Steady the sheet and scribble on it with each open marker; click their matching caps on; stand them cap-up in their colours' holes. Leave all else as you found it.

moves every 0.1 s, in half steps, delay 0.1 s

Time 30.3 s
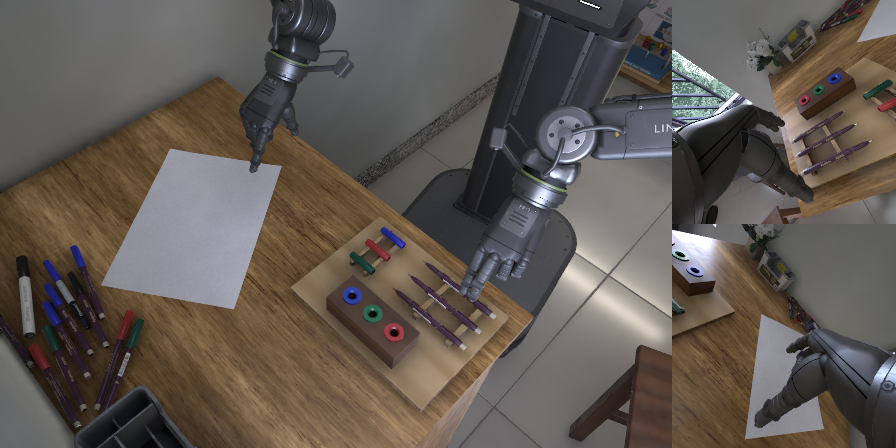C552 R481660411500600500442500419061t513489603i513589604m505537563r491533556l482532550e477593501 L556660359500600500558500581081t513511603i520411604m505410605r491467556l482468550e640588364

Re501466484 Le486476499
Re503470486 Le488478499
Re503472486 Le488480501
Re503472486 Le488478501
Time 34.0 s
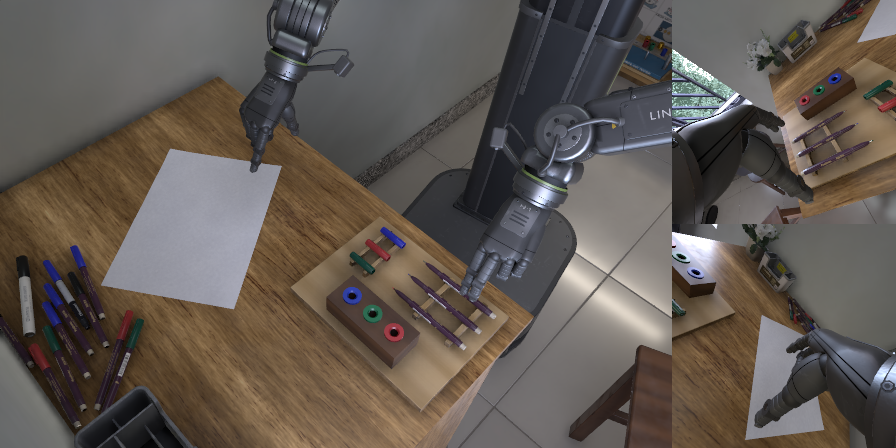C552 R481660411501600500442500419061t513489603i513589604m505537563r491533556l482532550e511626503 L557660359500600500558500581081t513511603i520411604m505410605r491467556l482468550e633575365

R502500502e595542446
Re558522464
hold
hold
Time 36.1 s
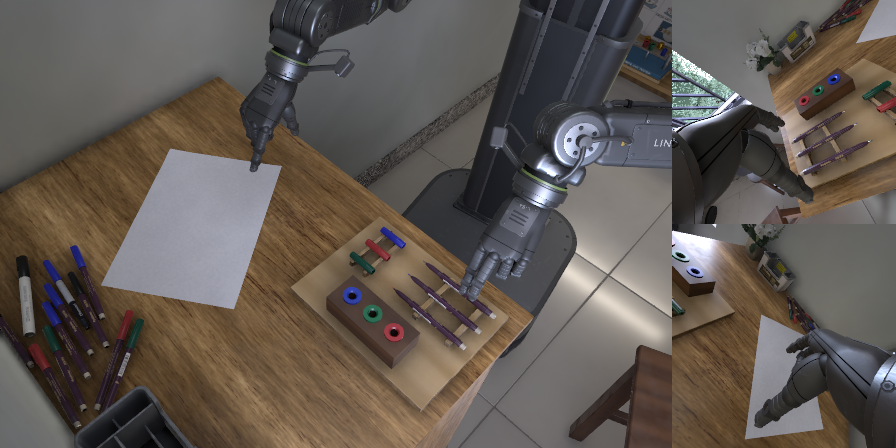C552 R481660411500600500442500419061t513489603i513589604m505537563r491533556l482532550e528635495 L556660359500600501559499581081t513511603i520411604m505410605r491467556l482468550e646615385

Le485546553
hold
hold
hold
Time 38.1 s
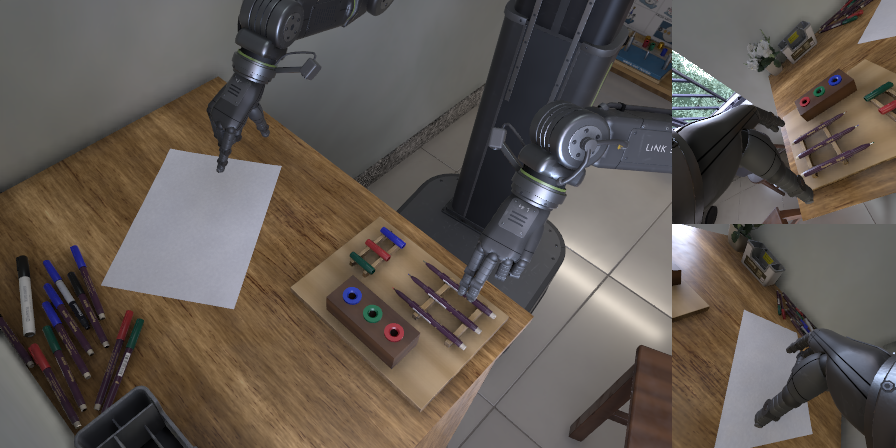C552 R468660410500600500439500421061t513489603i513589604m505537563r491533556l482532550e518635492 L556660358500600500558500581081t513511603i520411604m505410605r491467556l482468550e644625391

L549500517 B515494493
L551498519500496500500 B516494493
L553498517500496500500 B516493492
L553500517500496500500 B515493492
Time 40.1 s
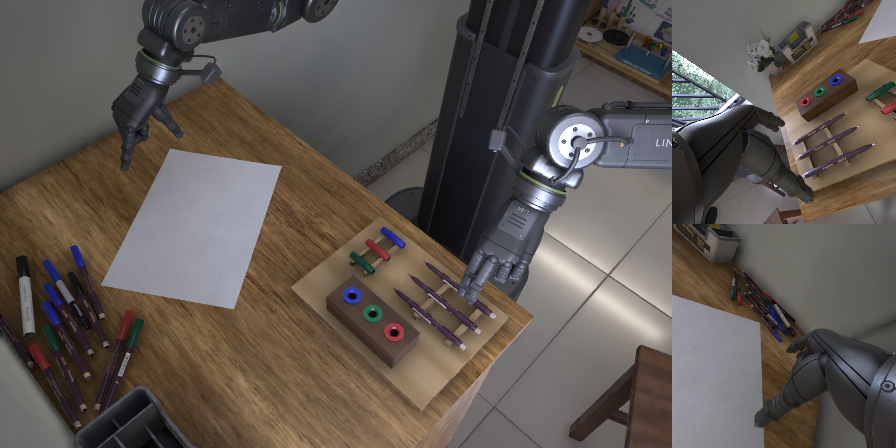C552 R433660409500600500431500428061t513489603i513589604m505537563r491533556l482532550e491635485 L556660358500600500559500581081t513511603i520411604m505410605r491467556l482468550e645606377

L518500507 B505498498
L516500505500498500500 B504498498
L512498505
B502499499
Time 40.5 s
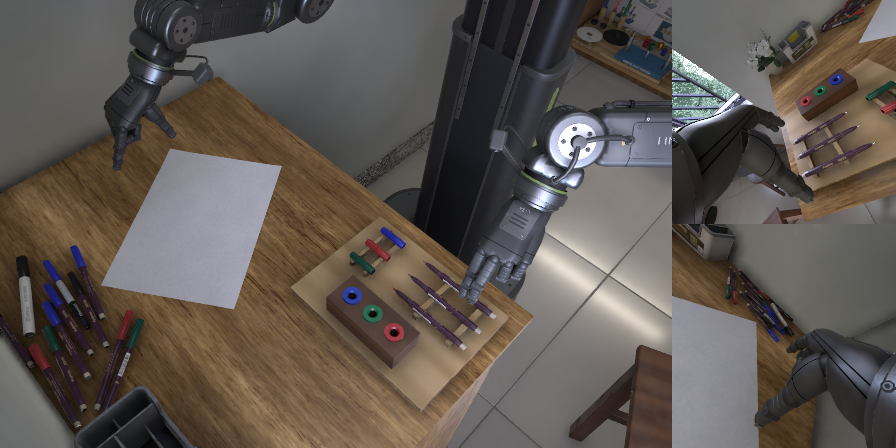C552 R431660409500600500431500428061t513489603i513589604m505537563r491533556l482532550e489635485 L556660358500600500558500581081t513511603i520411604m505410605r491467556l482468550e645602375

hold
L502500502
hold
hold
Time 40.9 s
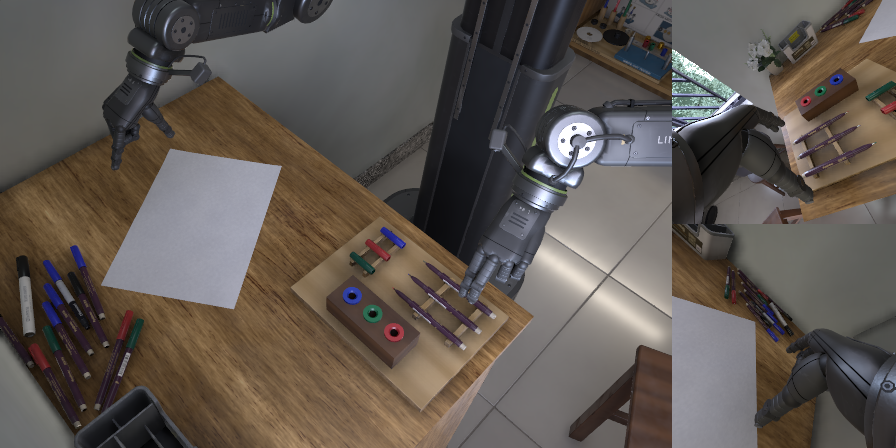C552 R430660409500600500430500428061t513489603i513589604m505537563r491533556l482532550e489635485 L556660358500600500558500581081t513511603i520411604m505410605r491467556l482468550e645602375

hold
hold
R506506508496504502500t500502501i500498501 L496504502498502500500t500498501i500505501m500502500
R513512511494506506500t500507501i500493501 L490510503496504502500t500493501i500510501m500508500
R519518517493510508500t500512501i500489501 L486514505496506504500t500489501i500514501m500512500
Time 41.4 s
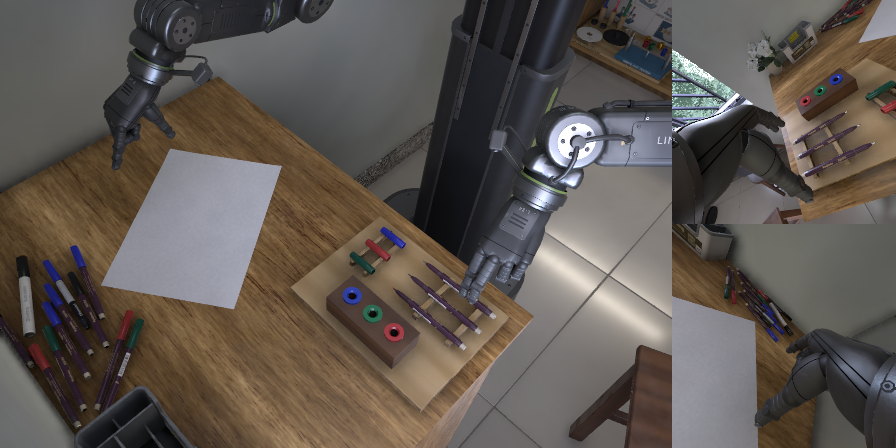C552 R431660409499600499430499429059t513490603i513588604m505537563r491533556l482532550e489635485 L556660358500600500559500581081t513510604i520414605m505411605r491467556l482468550e645602375

R521520521491512511500t500512501i500488501e532510536 L484516505496508504500t500488501i500512500m500512500
R525524522491512511500i500492499e529508546 L484518505494508504500t500488500i500511500m500512500
R525526522489512511500i500491499e533508546 L482520503494508504500t500488500i500511500m500512500
R527530522489512511500t500503498i500490499e544510537 L482522503494508504500t500489500i500512500m500512500
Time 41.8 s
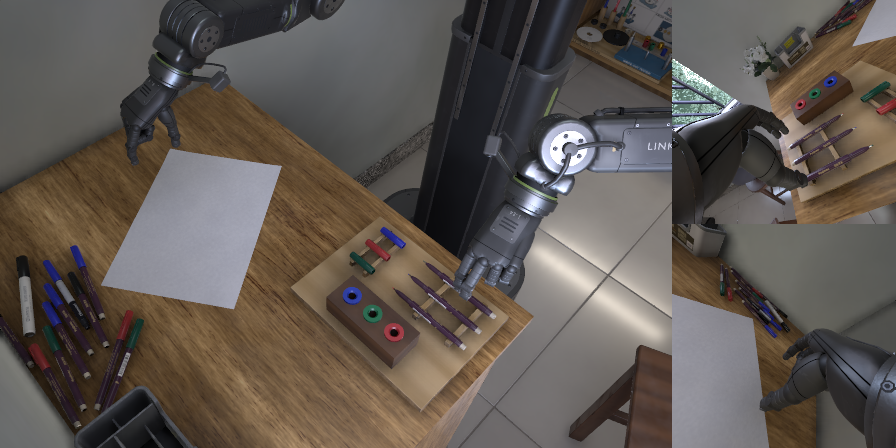C552 R434664412493600495425491434039t513504606i513574606m505537563r491533556l482532550e495637490 L553663358498600497562504578055t513495605i520430605m505427605r491467556l482468550e643605376

R527532522489514511500t500507499i500488500e554510531 L484522503494508504500t500488500i500512500m500512500
R527532522491514513500t500510499i500488500e546506531 L486522503494508504500t500489500i500511500m500512500
R525530520493512512500t500511500i500489500e534502534 L486522505494508504500t500490500i500506500m500507500
R521530519493512510500t500511500i500495500e526500530 L486520503496506504500t500497500i500504500m500505500
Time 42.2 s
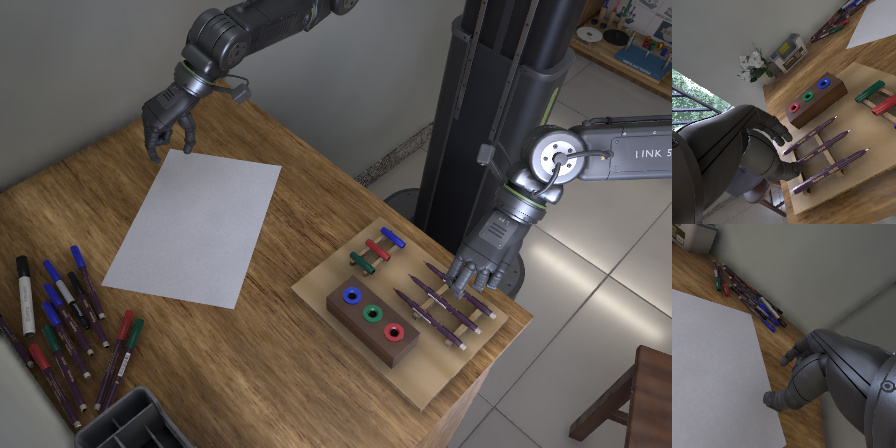C552 R438669416486598489421482441024t513511604i513560605m505537563r491533556l482532550e502638496 L550668358495600494566508575027t513482605i520444606m505441605r491467556l482468550e642608378

R519530517493510508500t500510500i500496500e526500526 L488520503496506502500t500496500m500503500
R517530515495510508500t500502499i500496499e523500521 L490520503498506502500t500496499i500503499m500503499
R517528513495508508500t501515496i503481494m500500498r500500498l501501498e521500517 L492518504498504502500t501487497i499506498m500506498r500500498l500499498
R515526511496506506500t500502500i499500500m499500500r500501499l501500500e517500513 L494516502498504502500t500498500i500501500m500501500r500499500l500499500
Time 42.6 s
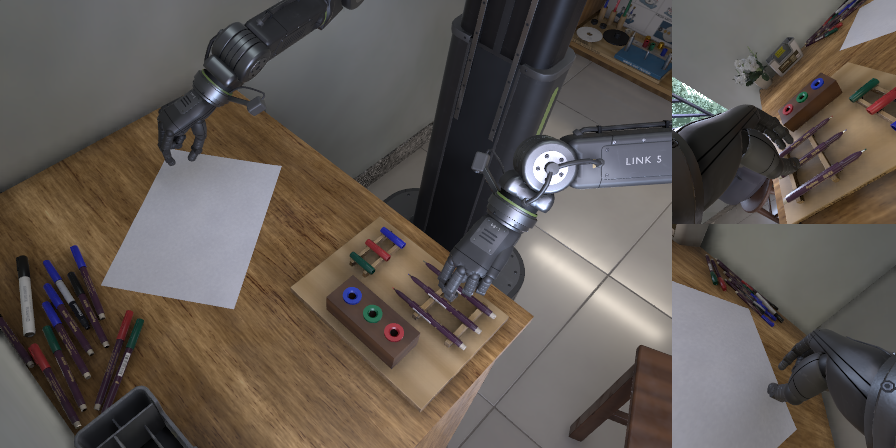C552 R441674418480597487419476446012t513520604i513553605m505537562r491533556l482532550e507638501 L548671359493599492568510573017t513476604i520447605m505446605r491467556l482468550e641611380

R511524509496504504500t500501501m500500501e511500511 L494516502t500493498i500503499m500504499r500500499l500499499
R509522509496504504500t500505499i499499500m500500501l500500501e505498510 L496516502498502502500t499505501i501496501m500498501r500500501l501500501
R506522508t502520493i504481492m500500497r500500498l500500498e501498510 L496516502
R504518506t500499501i500503501m500500499r500500501l500501500 L498512502
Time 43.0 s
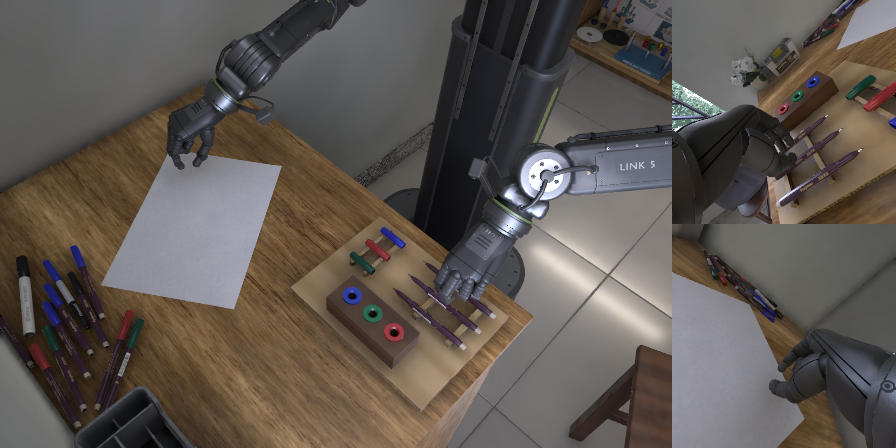C552 R443679419476596485418472449003t513527603i513549604m505537563r491534555l482533550e509638503 L547674359492599492569511572011t513472603i520448605m505448605r492466555l482467550e640613381

R502518504r500500501l500500501 L498512502
Rt499491503m500500502l500500501 L500506502498502500500
hold
hold
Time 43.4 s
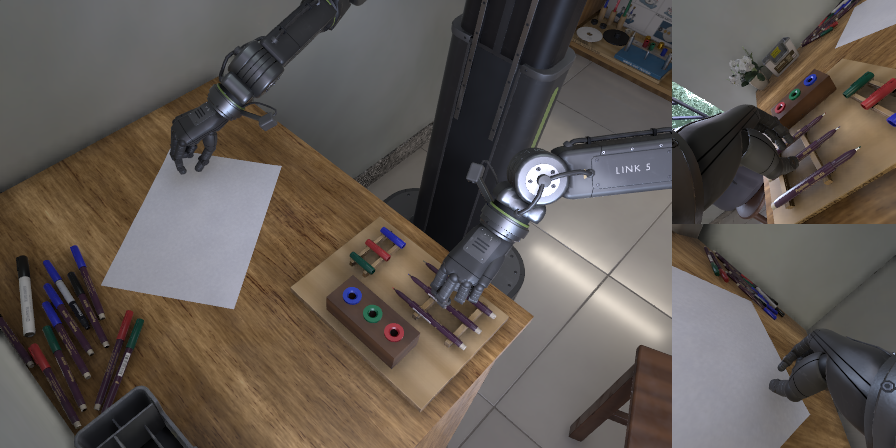C552 R443681420476596485418471450007t513525605i513553605m505537562r492534556l482533550e509638504 L547676359492599491569512571017t512476604i520446605m505446605r492466556l482467550e639614382

L500500502500500500500
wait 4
R500498504 L502496502
hold
hold
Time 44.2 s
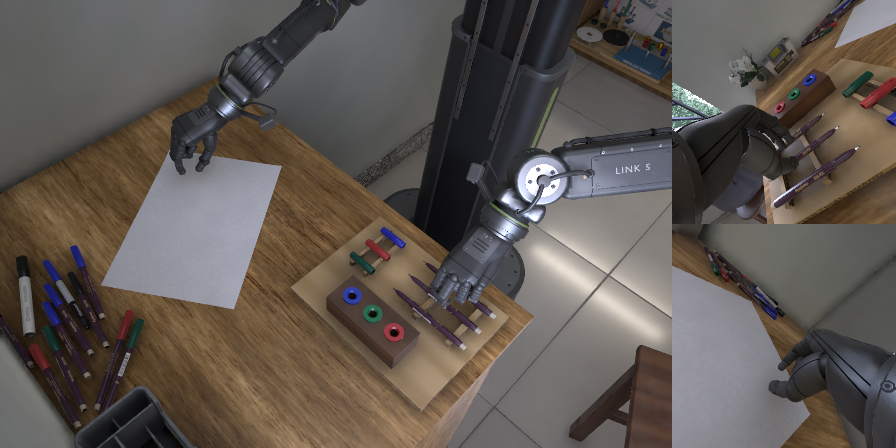C552 R443681420476596485418472450009t513524605i513554605m505537563r492534556l482533550e509638504 L547676359492599491569512571017t512476604i520446605m505446605r492466556l482467550e639614382

hold
R500512502 L500508500
R500526502 L500518498
R500532502 L500526498
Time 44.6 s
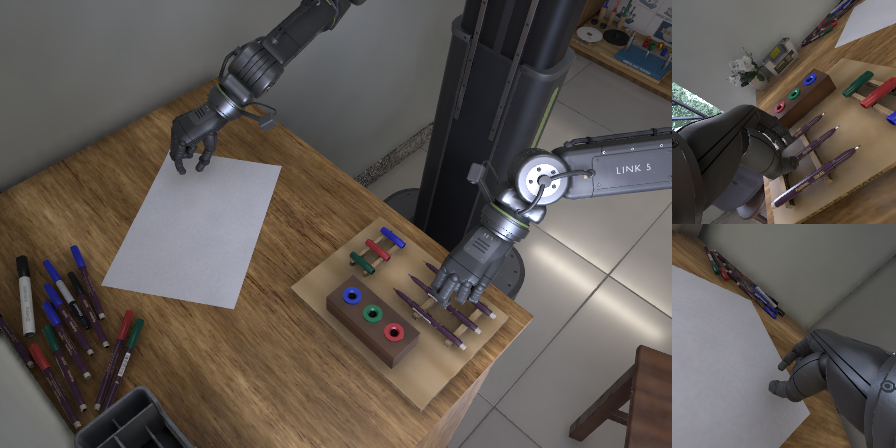C552 R443682420476596485418472450009t513524605i513554605m505537563r492534556l482533550e509638504 L547677359492599491569512571017t512476604i520446605m505446605r492466556l482467550e639614382

R500526502 L500528498
R500516502 L500526500
L500522500
L500514500
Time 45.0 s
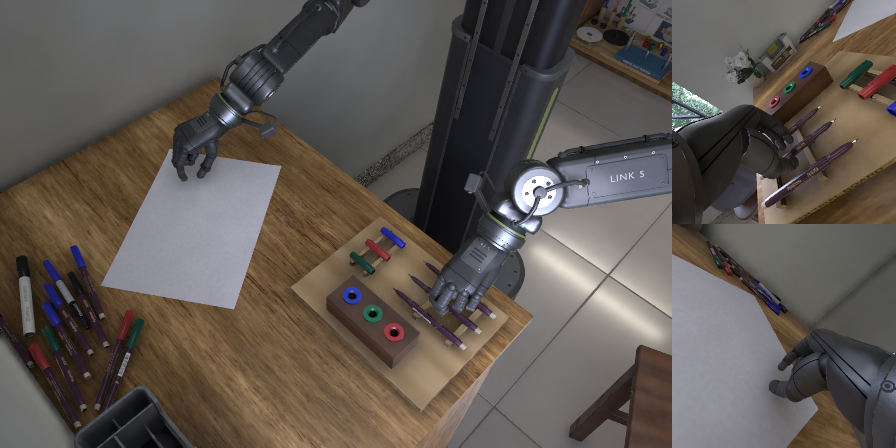C552 R443686420476596485418471450008t513525604i513554605m505537563r492534556l482533550e510638503 L547681358492599491570512571017t512476604i520446605m505446605r492466556l482467550e638616384

hold
Rt500498500
hold
Rt500497501
Rt500497501
Lt500495500i500505500m500505500
L498500500
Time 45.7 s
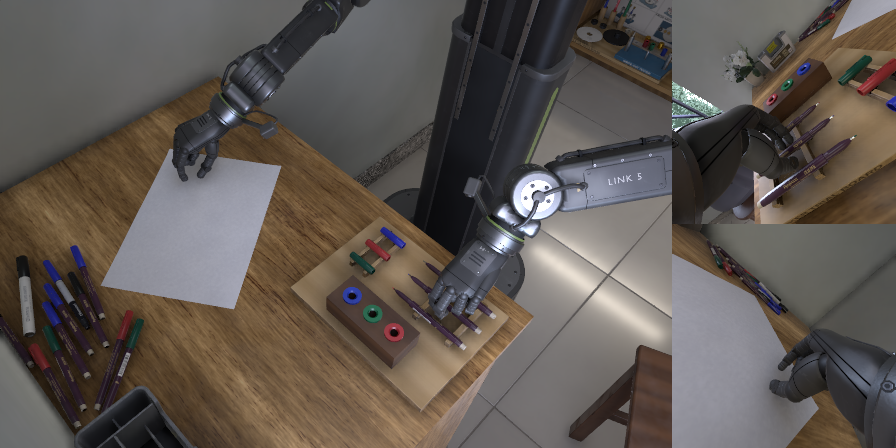C552 R443686420476596485418472450007t513525604i513554605m505537563r492534556l482533550e510639503 L547683358492599491569512571017t512476604i520446605m505446605r492466556l482467550e638617384

Rt500496501 Li500506500m500505500
Lt500496500i500506500m500501500
R498504502500502502500 Lt500496500i500501500m500499500
Lt500498499i499503499m500502499
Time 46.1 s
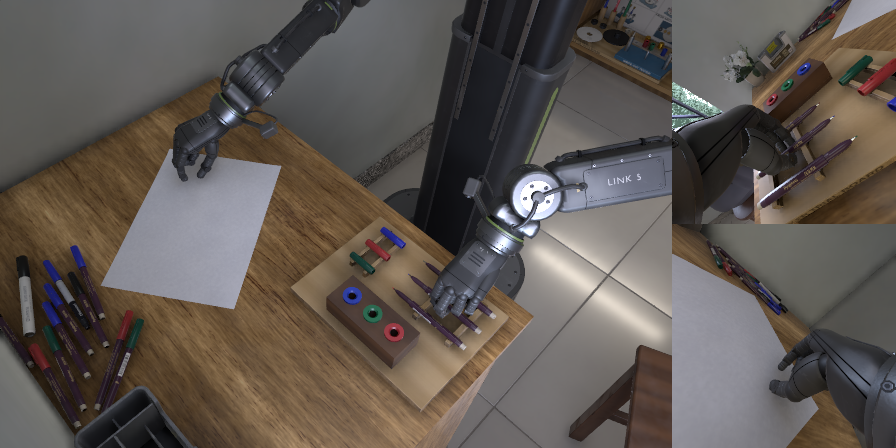C552 R443686420476596485418472450008t513525604i513554605m505537563r492534556l482533550e510639503 L547683358492599491569512571008t512471604i521451606m505450606r492466556l482467550e637617384

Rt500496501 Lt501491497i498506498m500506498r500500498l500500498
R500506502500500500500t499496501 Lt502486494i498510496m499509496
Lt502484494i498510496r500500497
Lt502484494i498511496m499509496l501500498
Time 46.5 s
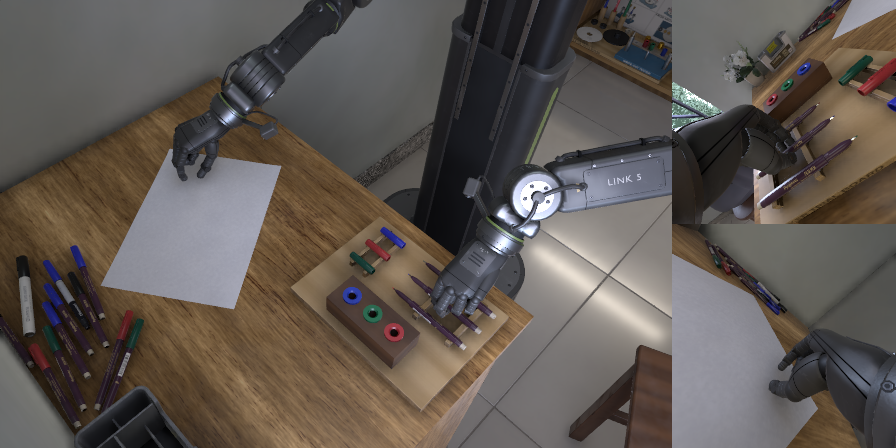C552 R443686420475596485418471450008t513525604i513554605m505537563r492534556l482533550e511639503 L547683358492599491569512571005t513470604i520452606m505451605r492466554l482467549e637617384

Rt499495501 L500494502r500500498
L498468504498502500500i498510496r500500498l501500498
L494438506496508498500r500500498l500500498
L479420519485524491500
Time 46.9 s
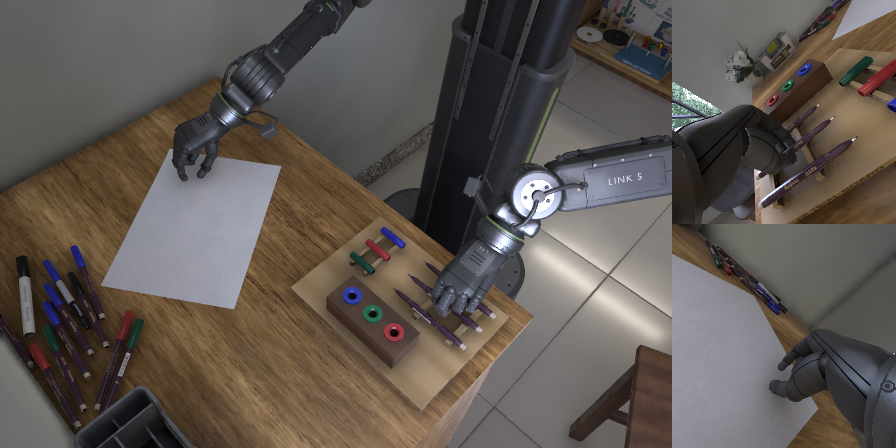C552 R443686420475596485418471450008t513525604i513554605m505537563r492534556l482533550e510639503 L547682358492599491570512571005t512470604i520452606m505452605r492466552l483467547e638616384

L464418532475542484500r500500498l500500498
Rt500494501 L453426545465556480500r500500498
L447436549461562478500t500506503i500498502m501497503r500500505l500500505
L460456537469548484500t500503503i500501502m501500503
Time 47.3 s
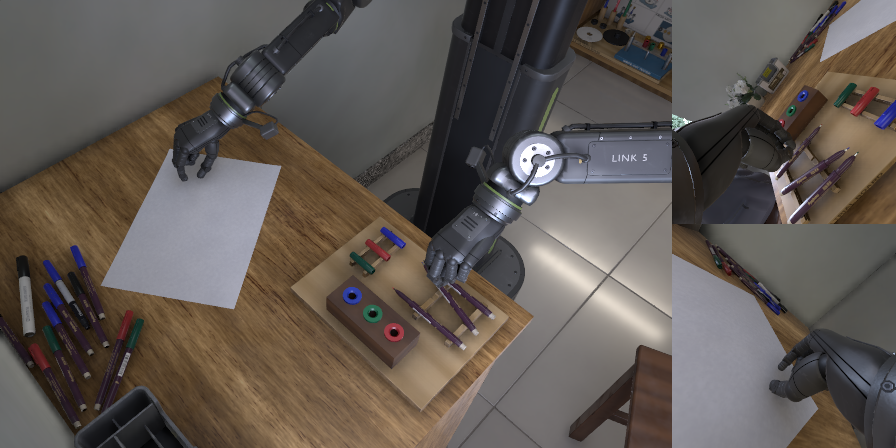C552 R443686420475596485418471450008t513525604i513554605m505537563r492534556l482533550e510639503 L542668362496598480583514554000t513462602i520457604m504457603r492467550l482467545e637613378

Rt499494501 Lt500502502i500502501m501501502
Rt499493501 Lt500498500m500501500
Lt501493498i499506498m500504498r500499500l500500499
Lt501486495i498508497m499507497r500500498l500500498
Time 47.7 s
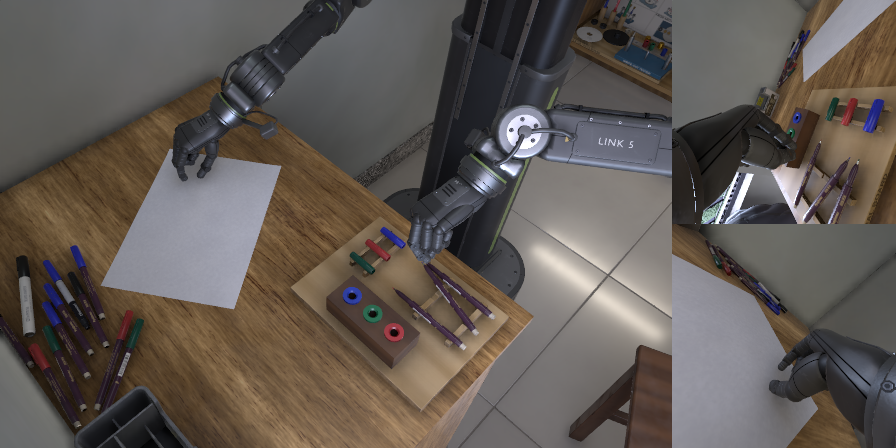C552 R443686420475596485418471450008t513525604i513554605m505537563r492534556l482533550e510639503 L537663366497595467593514533000t513466604i520457606m505457606r492467555l482467550e634614375

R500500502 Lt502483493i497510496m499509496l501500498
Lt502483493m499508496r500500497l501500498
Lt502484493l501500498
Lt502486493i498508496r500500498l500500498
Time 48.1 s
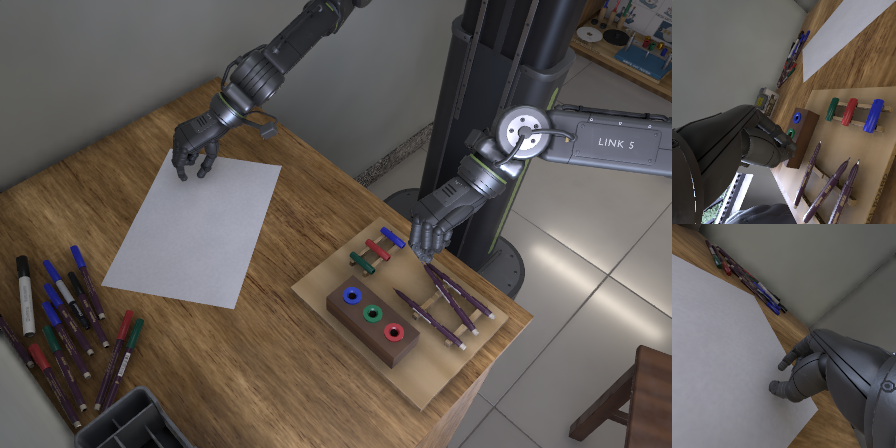C552 R443686420475596485418471450009t512524605i513554605m505537563r492534556l482533550e510639503 L537663366497595468593514533000t513462604i519458605m505459605r492467553l482467548e634614375

Lt501488494i499507497m499505497r500500498l500500498
Lt500493496i499505498m499503498r500500498l500500498
L502500502t500498499i500502500m500501500
R500502502 L512504495510496503500t500501500i500499500m500498500l501500500
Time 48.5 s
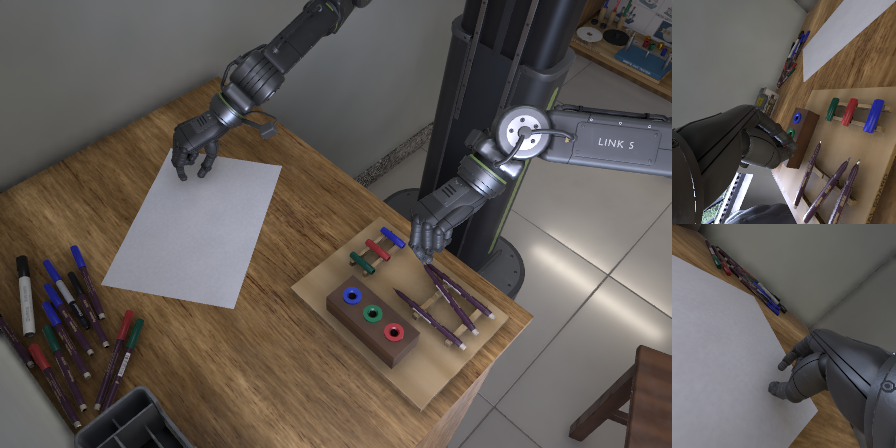C552 R443686420475596485418471450010t512523605i513554605m505537563r492534556l482533550e510639503 L537663366497595468593514533000t512462603i521458605m504459605r492467550l482467545e634614375

Rt500496500 L527512484520490507500t500508501i501493501m500492501r500500502l500500501
L541520475533484510500t499512501i500491500m500488501r500499504l500500504
L546528471537482510500i501487501
Rt500497501 L544536473537482510500t500507500i500488500m501494500r500499503
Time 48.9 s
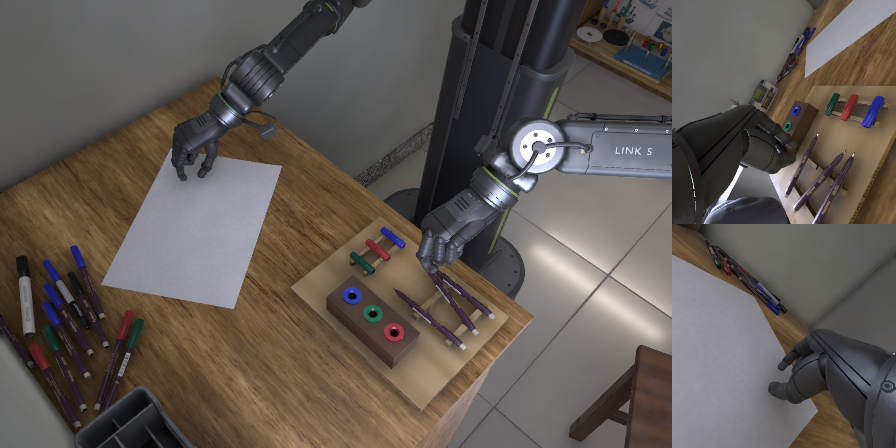C552 R443686420475596485418471450010t513522604i513554605m505537563r492534556l482533550e510639503 L542665363495598480591513540007t512471604i521454606m504450606r492466553l482467547e637609374

L541542475533484508500i500494500
Rt500498501 L531544482524488504500i499499499r500500501l500500501
L519542489516492503500t501500501i499502499r500501501
L510530495
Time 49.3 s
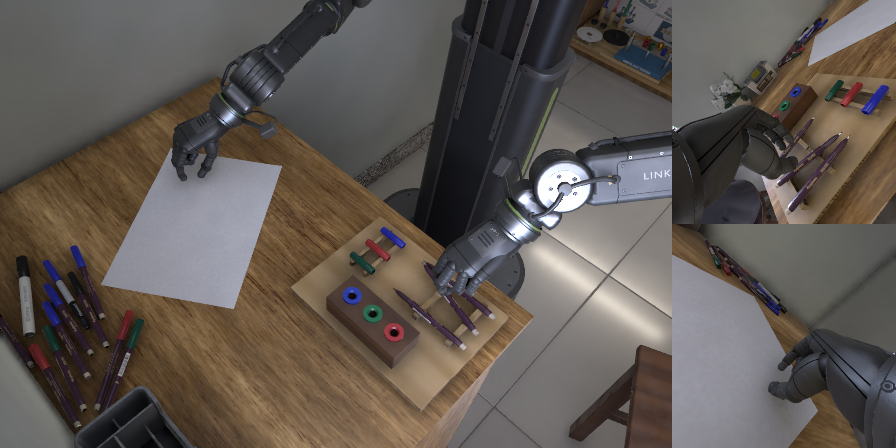C552 R443686420475596485418471450010t512523605i513554605m505537563r492534556l482533550e510639503 L548673360492600497586508550017t512475604i520446606m505447606r492466555l482467549e641603372

Rt500498500 L504516500
Lt500499500
Rt500499500
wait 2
L498508502
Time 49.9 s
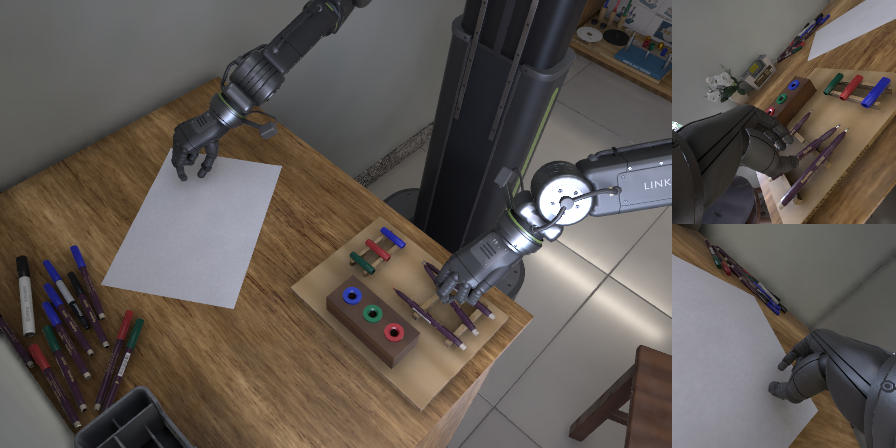C552 R443686420475596485418471450010t512523604i513554605m505537563r492534556l482533550e510639503 L549676359492600500586508551016t513475605i520447605m505446606r492467555l482467550e641604373

Rt500500501 L496516502
L496524500
L498526500
L498524500
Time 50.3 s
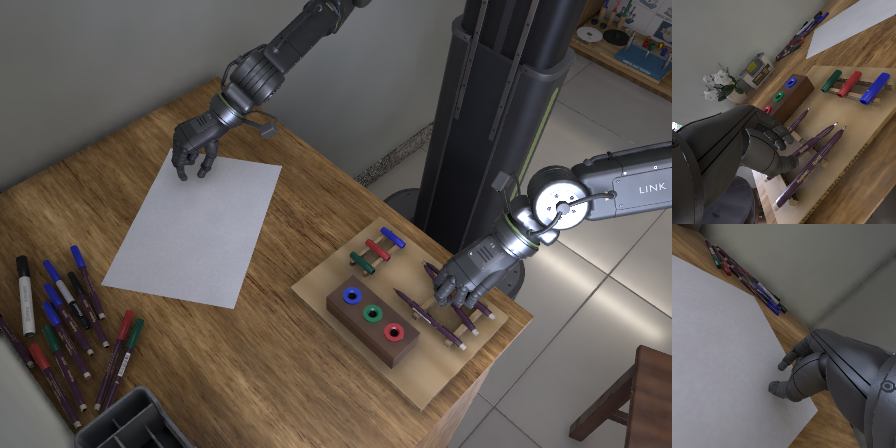C552 R443686420475596485418471450009t512523605i513554605m505537563r492534556l482533550e510639503 L548679359492600499586507551015t513475605i520447605m505446606r492467555l482467550e641605374

L498520502
Rt500500499 L500512502
hold
hold
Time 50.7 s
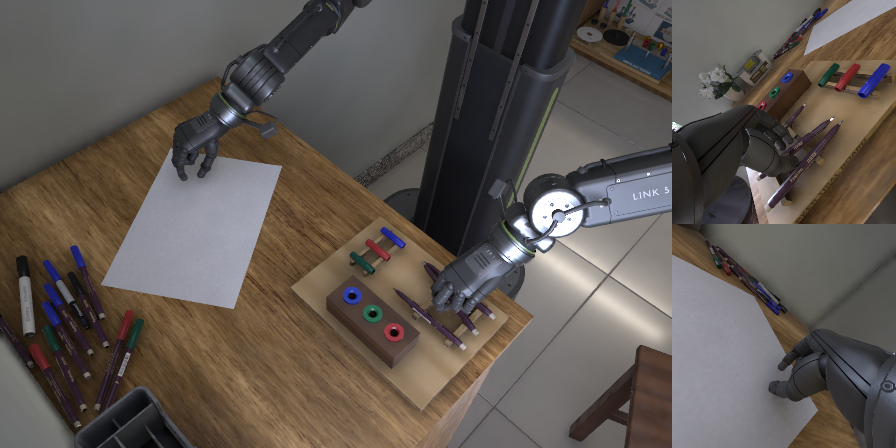C552 R443686420475596485418471450009t512524605i513554605m505537563r492534556l482533550e510639503 L548682359492600499586508551015t513474605i520447605m505446606r492467555l482467550e640608375

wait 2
R500502502 Lt500494500i500505500m500505500
R500504502e490498505 L502500500
Lt500494500i500505500m500506500
Lt500498500i500504500m500506500
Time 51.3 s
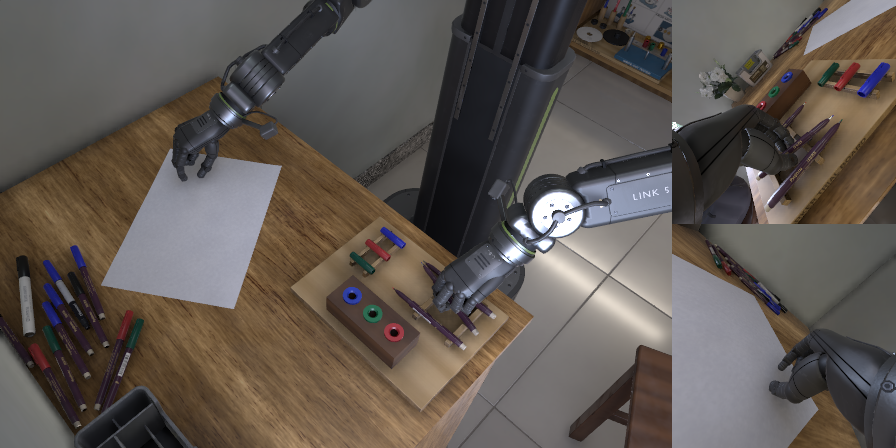C552 R443686420475596485418471450009t512524604i513554605m505537563r492534556l482533550e510639503 L548682359492600499586508551009t513471605i520450606m505450606r492467555l482467550e640608375

Rt501499501 Lt500494498i499503499m500503498
Lt501487495i499506497m500505496r499500498l500500499
Lt502480492i498508496m500507495l500500498
Lm500508496r500500497l501500498
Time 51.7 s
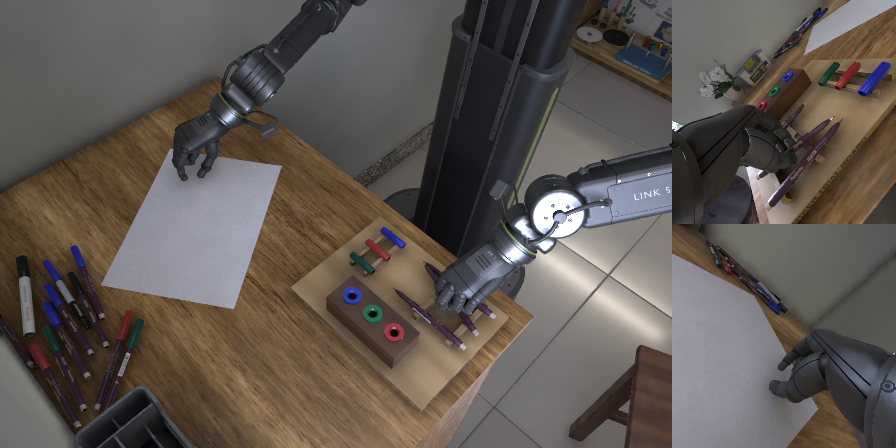C552 R443686420475596485418471450008t513525604i513554605m505537563r492534556l482533550e509638503 L549682359492600499586508551006t512470605i520451605m505451605r492467555l482467550e640608375

Li498509497l501500498
Lt502483493m499509496r500500498l501500498
Rt500498501 L498482502r500500498l500500498
L496454504498502498500r500500498l500500498
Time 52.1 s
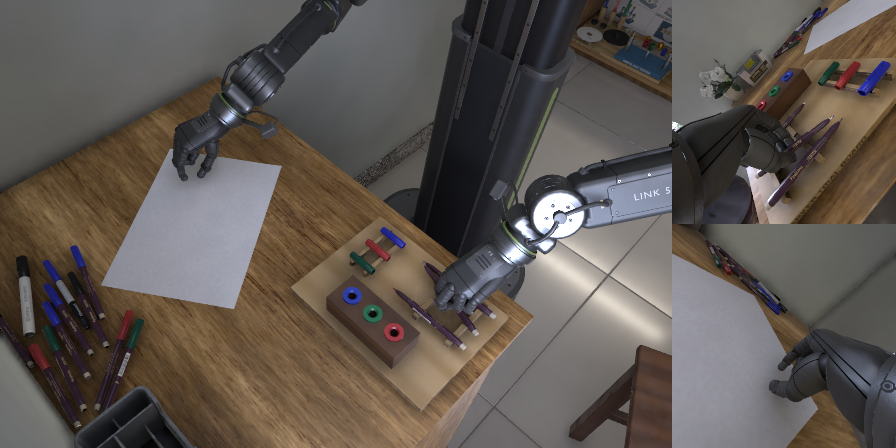C552 R443686420475596485418471450008t513525604i513554605m505537563r492534556l482533550e509638503 L549682359492600499586508551005t512469604i519451605m506451605r492467552l483467547e640608375

L487430511490512497500
Rt500497500 L471420522480528495500r500500498l500500498
L456424535467544492500
L445430544457556491500
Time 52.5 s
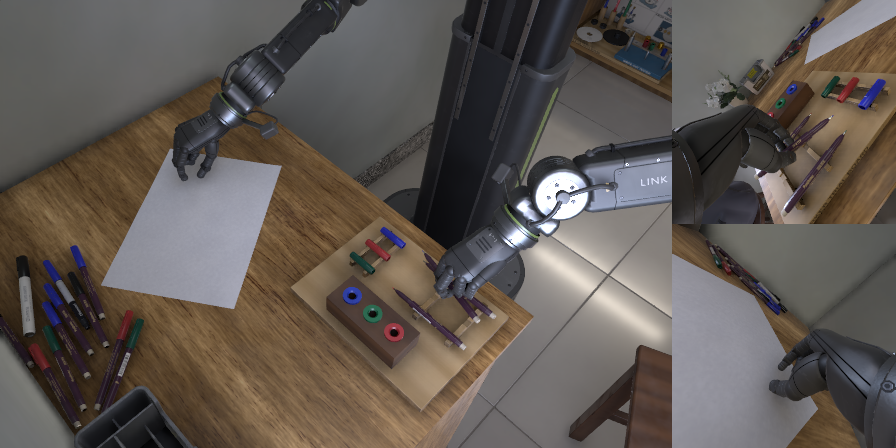C552 R443686420475596485418471450008t513525605i513554605m505537563r492534556l482533550e509638503 L547673360493600495589509546005t513468604i519451605m505451605r492467550l482467545e641604372

L437440548451562491500r500499499l500499499
L431448550447564491500
L425456547447564491500
Rt500497501 L419464545445564491500
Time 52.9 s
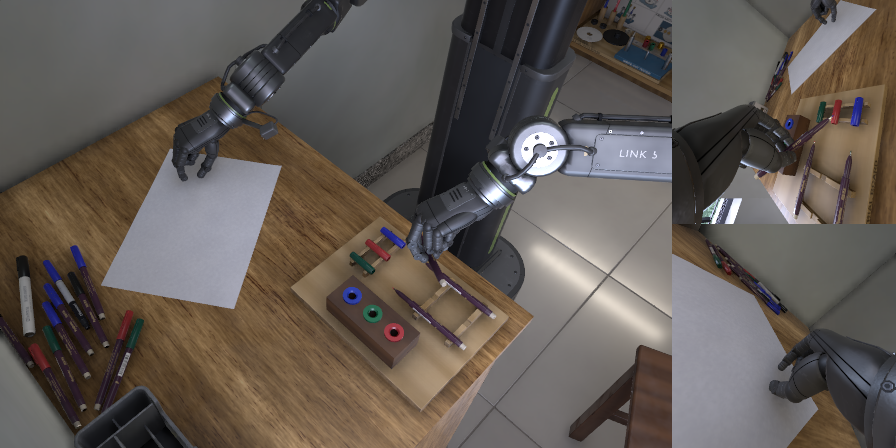C552 R443686420475596485418471450008t513524604i513554605m505537563r492534556l482533550e509638503 L537662367492595471599511510005t513468604i519451605m505451605r492466548l482466544e635606369

L412474540445562491500r499499499l500499499
L404484538443560494500
L396494535442560496500
L392500533442560496500
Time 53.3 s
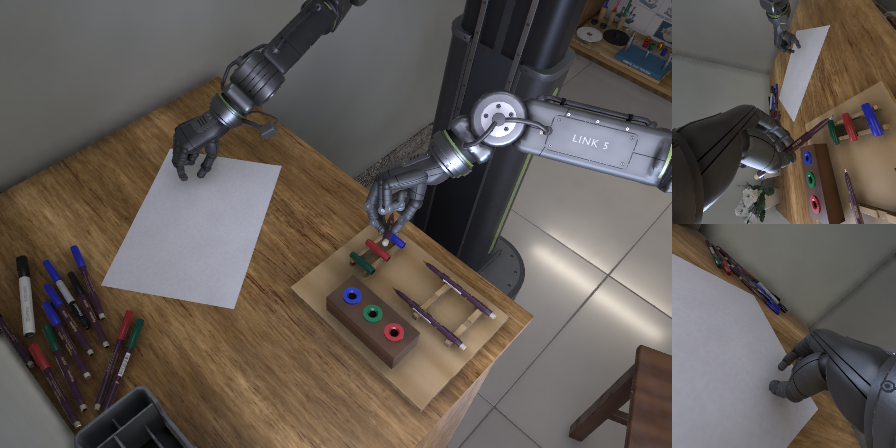C552 R443686420475596485418471450008t513524604i513554605m505537563r492534556l482533550e509638503 L522657373482582446596503472005t513468604i519451605m505451605r491465548l482465543e623614367

L388502531440558496500r500499499e395526487
L388502529440558498500
Rt500496501 L388506529438556500500
L389510527438556500500
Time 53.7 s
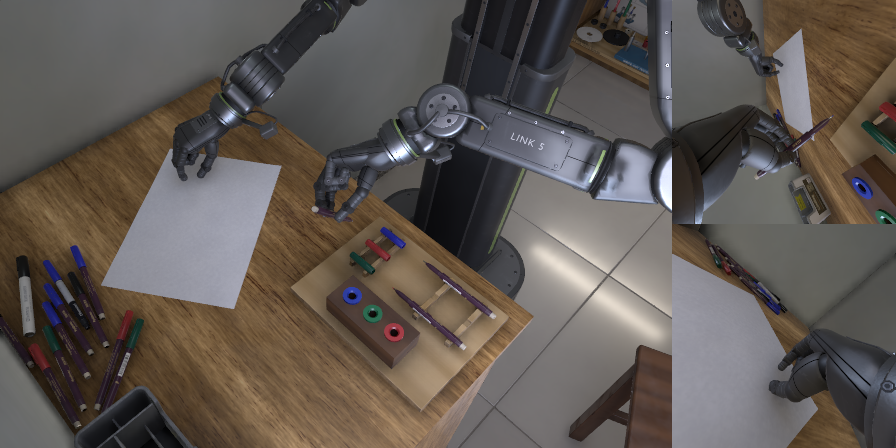C552 R443686420475596485418471450008t513524604i513554605m505537563r492534556l482533550e509638503 L502656378462561430581485443005t513468604i519451605m505451605r491465547l482465543e605620365

L391520527438554500500
L395530527436552502500
L403544526438550502500
L411554526442546504500
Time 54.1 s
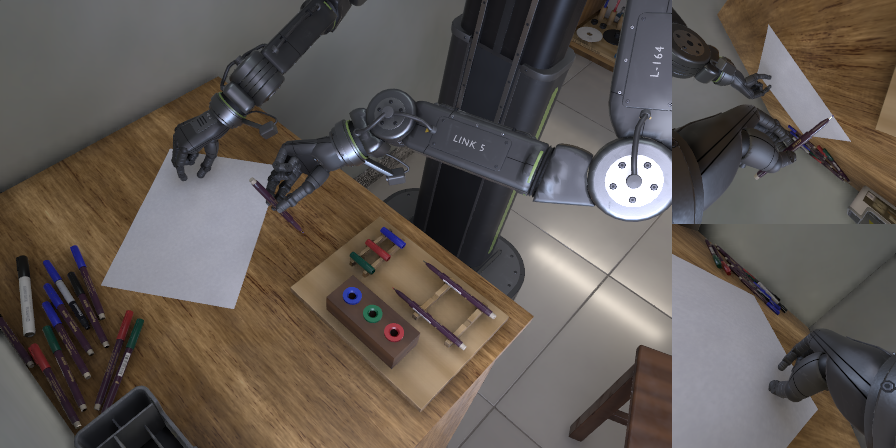C552 R443686420475596485418471450009t513524605i513554605m505537563r492534556l482533550e509638503 L483658382439534428560461430005t513468604i519451605m505451605r491464547l482465542e588621365

L423560523448540503500
Rt499496500 L435562520454534505500
L447556517462528504500
L459550515470522502500
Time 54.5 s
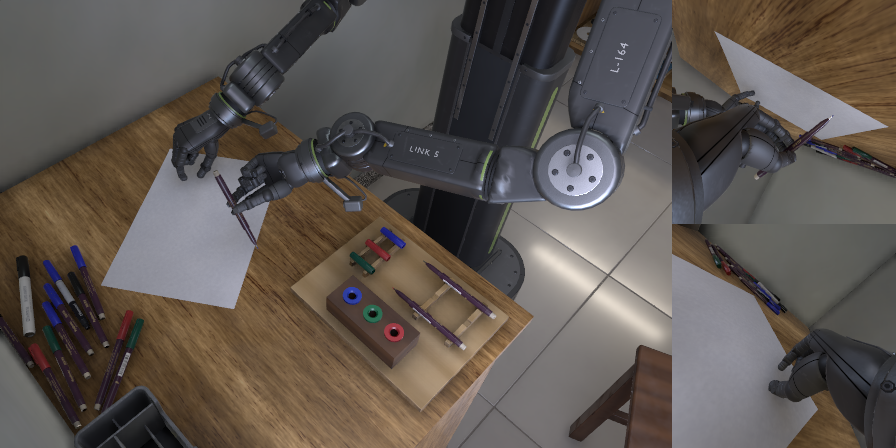C552 R443686420475596485418471450009t513524605i513554605m505537563r492534556l482533550e509638503 L468667386422510438545439434005t513468604i519451605m505451605r491464547l482465542e575623370

L473538510478516501500
L486522507
L496510502
Rt499497501
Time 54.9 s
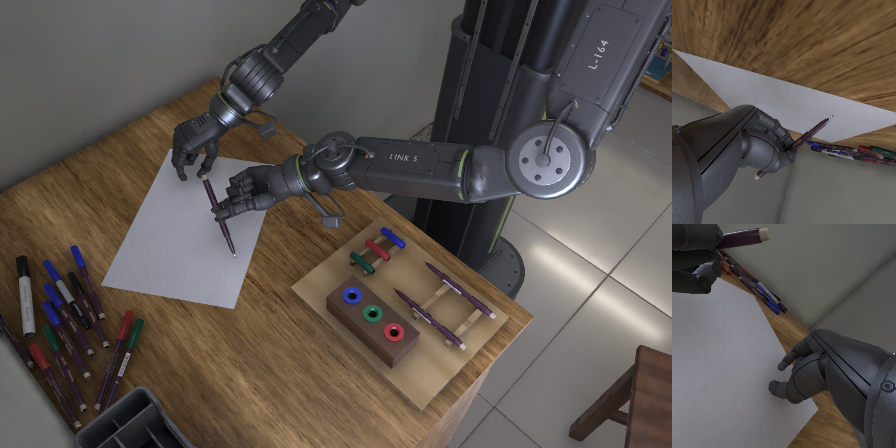C552 R443686420476596485418471450009t513524604i513554605m505537563r492534556l482533550e509638503 L462673388416500446539430440005t513468604i519451605m505451605r491464547l482465542e570625376

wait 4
Rt498496501
hold
hold
L502508498
L504518496
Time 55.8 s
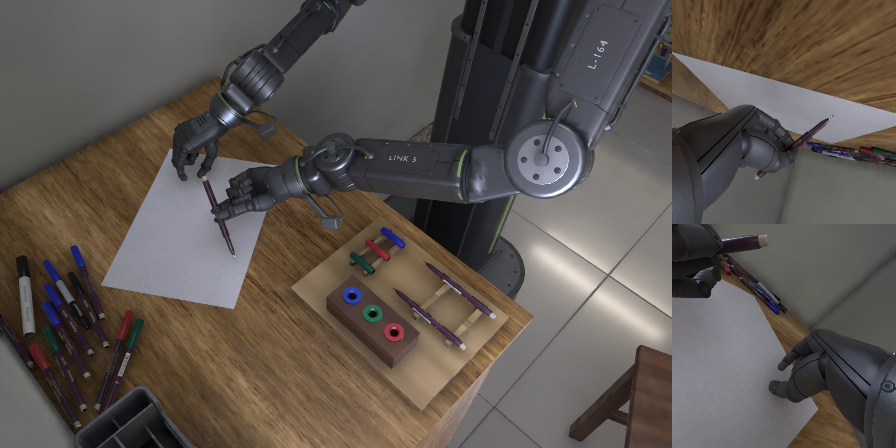C552 R443686420476596485418471450009t513524604i513554605m505537563r492534556l482533550e509638503 L462674388415500447538430439005t513468604i519451605m505451605r491464547l482465542e570625376

L504524500
L500522506
L493516516
L488508527
